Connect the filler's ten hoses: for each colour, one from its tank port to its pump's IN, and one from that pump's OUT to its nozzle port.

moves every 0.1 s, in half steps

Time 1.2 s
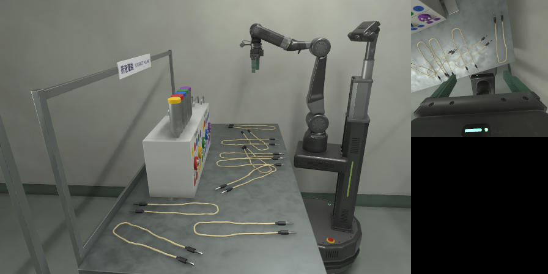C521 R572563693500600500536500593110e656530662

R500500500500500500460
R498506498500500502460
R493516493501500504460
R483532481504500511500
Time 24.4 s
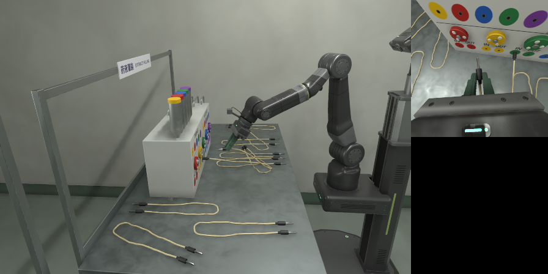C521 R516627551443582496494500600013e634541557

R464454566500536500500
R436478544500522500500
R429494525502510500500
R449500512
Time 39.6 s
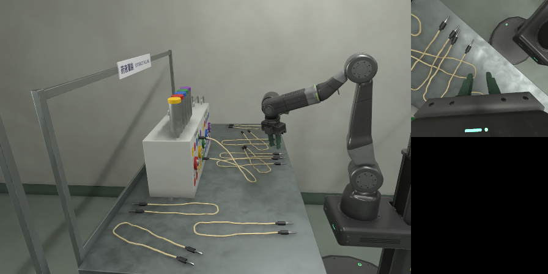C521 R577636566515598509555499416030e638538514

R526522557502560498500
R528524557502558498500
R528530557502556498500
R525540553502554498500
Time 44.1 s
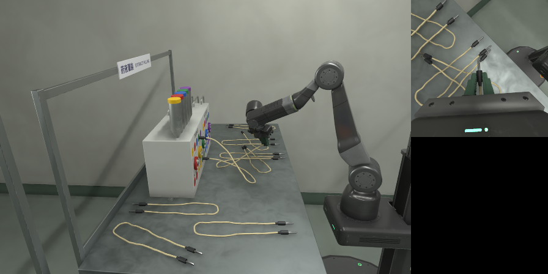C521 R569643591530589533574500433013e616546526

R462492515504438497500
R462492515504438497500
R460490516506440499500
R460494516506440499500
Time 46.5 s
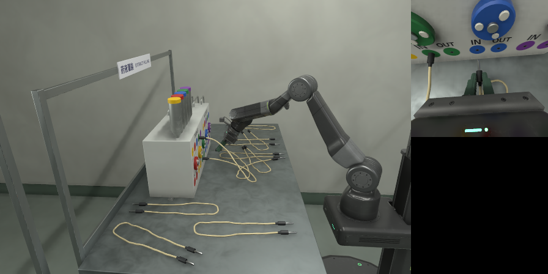C521 R508657611439579508513500599013e599562548

R494502499
hold
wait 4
R504496497
hold
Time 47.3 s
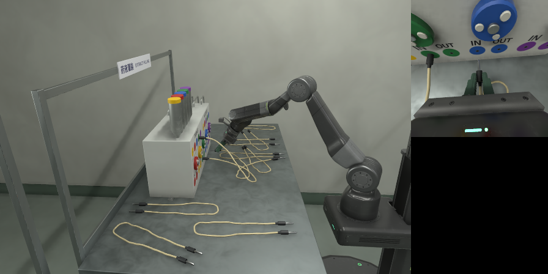C521 R507657611439579508513500599013e599562548

hold
hold
R494496499
R486492500
R480492501
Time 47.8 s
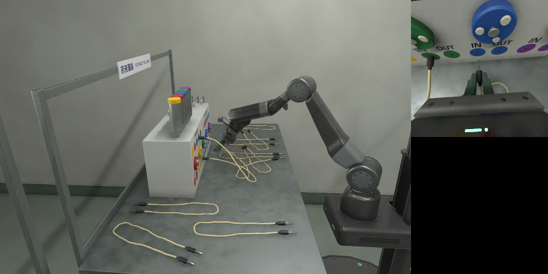C521 R506657611439579508513500599013e598563548

R478494501
R478496501
R480498501500500502500
R476496501
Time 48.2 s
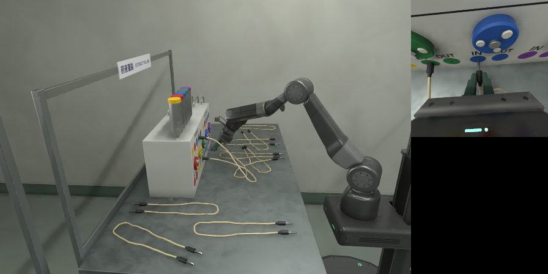C521 R502656612439579508513500599013e595565549

R464498505
R464500505501502506500
R466500505501502508500
R458500506
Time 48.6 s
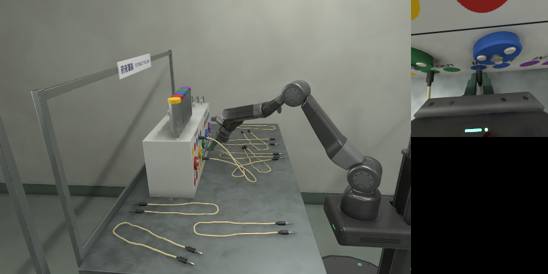C521 R496656612438578508513501599012e592568550

R452500506503500504500
R460498505503500508500
R464498505504500516500
R467498507504502514500
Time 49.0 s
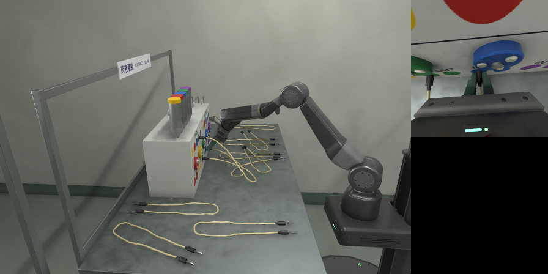C521 R494656612438578507513501599013e591570550

R471498506503502506500
R486500502502502502500
R504500499502500502500
R508500499502500500500
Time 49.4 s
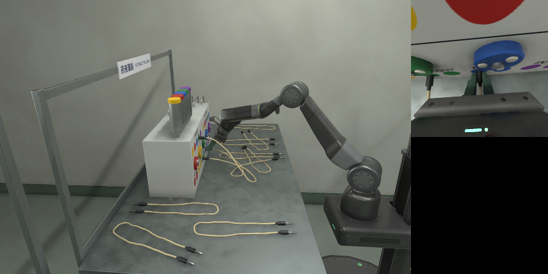C521 R494656612439579508513501599013e591569549

hold
hold
R504500497500500500517
hold
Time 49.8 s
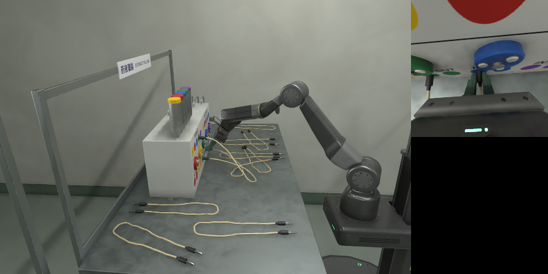C521 R494656612439578508513500599013e591568549

hold
hold
hold
hold
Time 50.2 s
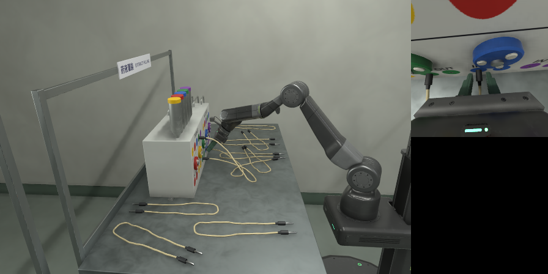C521 R495656612439579508513500599030e592568549

R504496497
R512490496
R525480495500500498500
R545464492499500494500
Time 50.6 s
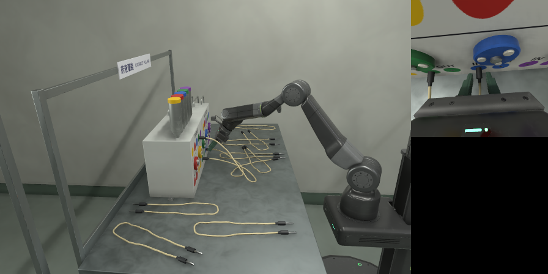C521 R497655612439579508514500599030e594566549

R565448489499502492500
R583442489499510492500
R591444486499520490500
R587456484498536488500
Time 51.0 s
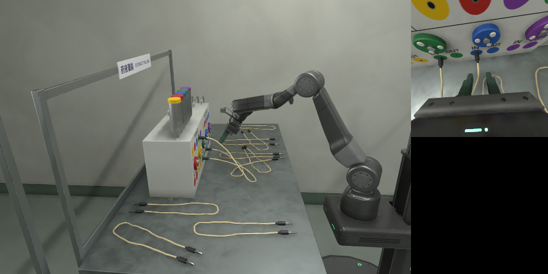C521 R515643610445583512521500598030e606555542

R577472486496550488500
R565488487497556490500
R557498490497560492500
R553502491495560493500
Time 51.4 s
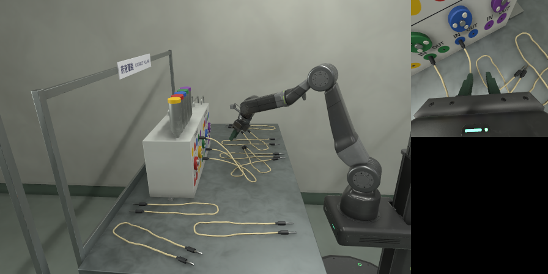C521 R528639608458587527554500584030e614548533

R551502491495560495500
R551502491493560495500
R553502491493562495500
R553504491494562497500
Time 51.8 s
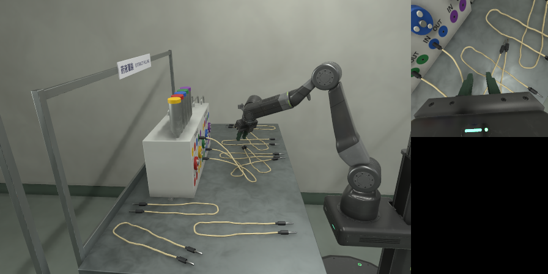C521 R541640606480590539589500546030e616547530

R551502489494560499500
R553502491492560499500
R555502491492560499500
R553502491492560499500
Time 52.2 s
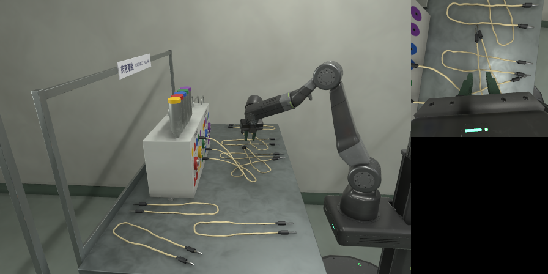C521 R553641604499592538600500502030e617546529

R553502491490562501500
R553502491492562503500
R553502489492560503500
R553502489492560503500
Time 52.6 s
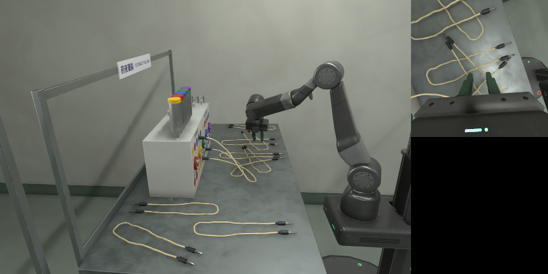C521 R564642602514595529590500456030e618546530

R553502491492560503500
R553502491495560505500
R553504489495560507500
R553508489495558507500
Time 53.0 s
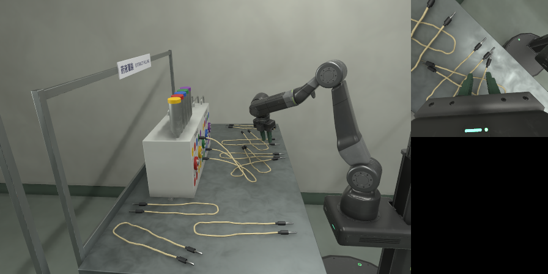C521 R576643600520597516560500420030e621545531

R549518489495556507500
R539538493497546506500
R527556494499532504500
R514550496500516500500
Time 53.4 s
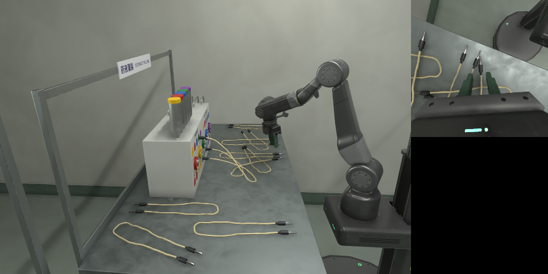C521 R584651599520598506529500404030e622546534

R504534497
R502516498
hold
hold
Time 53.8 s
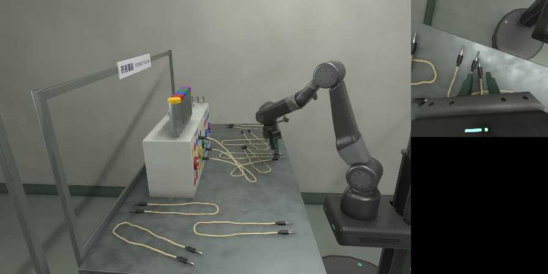C521 R585656599520598505527500404030e620547536

hold
R500504498503498492492
R502512500506498481500
R502522502510496468500
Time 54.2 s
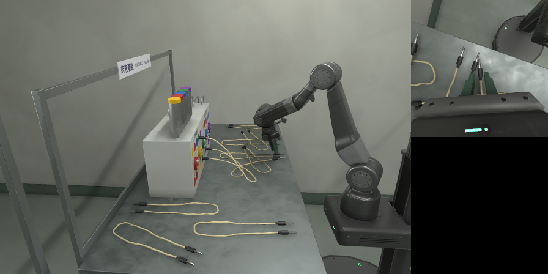C521 R585658599530595508528500404022e617548537

R504528501514496458500
R504536499513496460500
R502540500510498468500
R504534497506498483500
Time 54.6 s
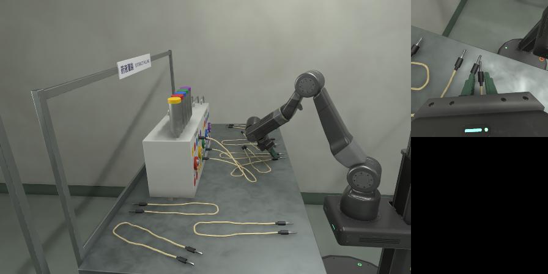C521 R585665599553583517530500405022e603556541

R502524498
R504512497500500500500
hold
hold
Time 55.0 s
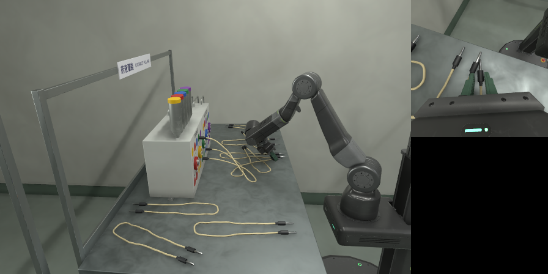C521 R585669599555582518531500405022e601558542

hold
hold
R502500500500500500478
hold
hold
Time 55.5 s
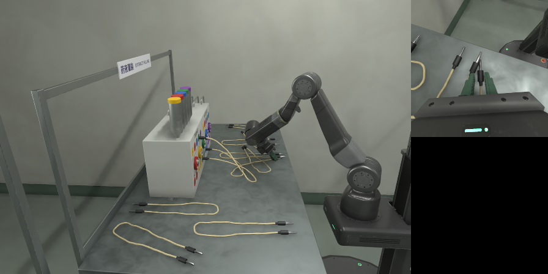C521 R585669599555582518531500405022e601558542

hold
hold
hold
R504492497498500502500
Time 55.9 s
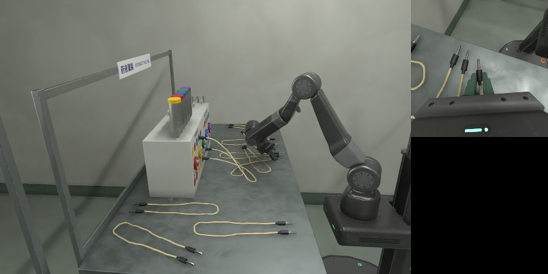C521 R585669599555582518531500405013e601558542

R504482497499500506500
R502462498497500510500
R500438498494498517500
R493420491492490519500
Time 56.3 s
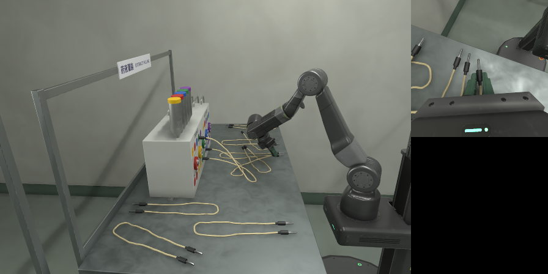C521 R586663599550585516531500405013e608553539

R479412481492476519500
R466424470494462513500
R457442463497450504500
R450462460500444500500
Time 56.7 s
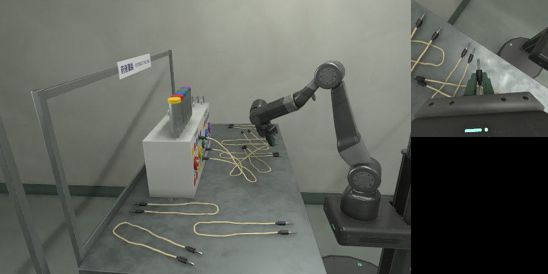C521 R578644594534591523556500417013e619545528

R448472459502442498500
R448476459502440498500
R446478459504440497500
R448480459504440499500
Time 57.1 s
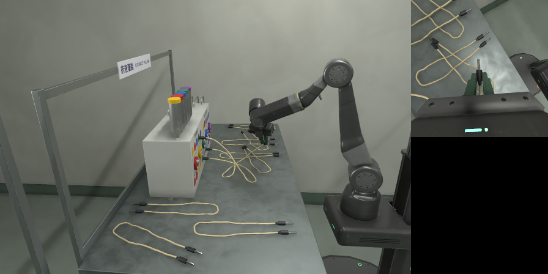C521 R566639585522590538587500451013e622543520

R448480457504440499500
R448478459504440499500
R446478459504440499500
R448478459504440501500
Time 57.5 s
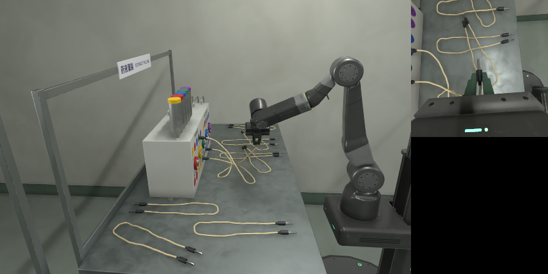C521 R554634575503588547600499496013e627541515

R448478459504440501500
R448478457504440501500
R448480457504440501500
R448478459503440504500
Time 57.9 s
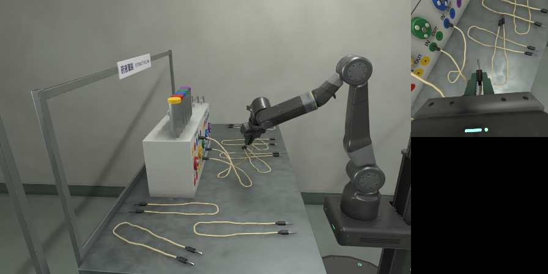C521 R542630566480586546591499541013e632540511

R448478459503440504500
R448478459503440504500
R448478459503440504500
R446478459503440504500
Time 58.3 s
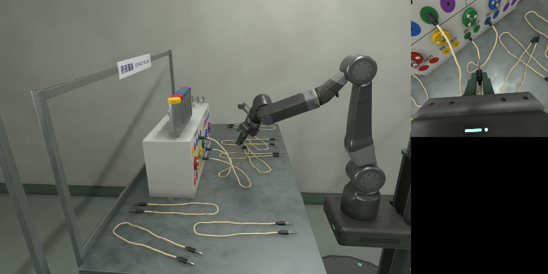C521 R532626558461585536568500574013e634539510

R444480459503440504500
R436482462503444504500
R427482467501448504500
R418488479500458502500
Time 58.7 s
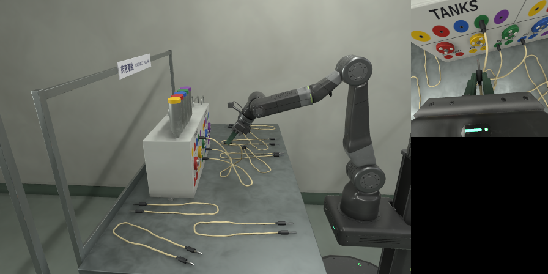C521 R516621548445583514525500597013e629540511

R414496493500474502500
R427502500500488502500
R452500502
R478498503
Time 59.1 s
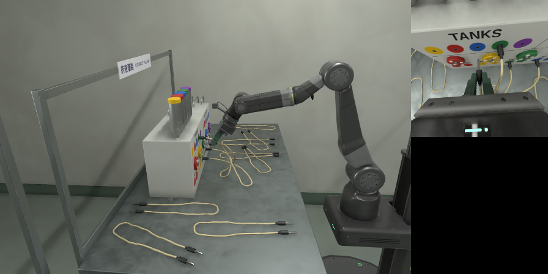C521 R500621548443582507513500599013e616544514

R494498501
hold
hold
hold
R496494503
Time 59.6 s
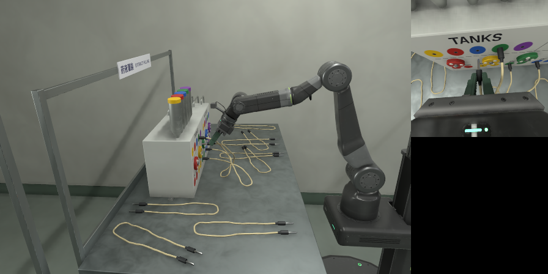C521 R499621548443582508513500599013e615545514

R490490503500500502500
R486490502
R482492502
R482494502
